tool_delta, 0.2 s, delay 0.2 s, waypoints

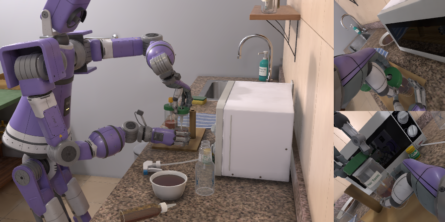R 60 586 1628, 74 21 64, 65 -1 -76, 48, tips 16 12 124, 21 74 125, 3 75 125, -13 77 121. L 56 479 1626, -1 100 0, -68 -1 -73, 56, tips 15 -11 124, 21 -81 125, 4 -81 125, -12 -75 122. Base. Camera 646, 0 29 96, 100 1 0

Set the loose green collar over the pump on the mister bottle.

R500500500500500500486t501519497i500491498m500494498r500498500 L499501507500500500486t501482498i500512499m500506499r500500500 B500500500
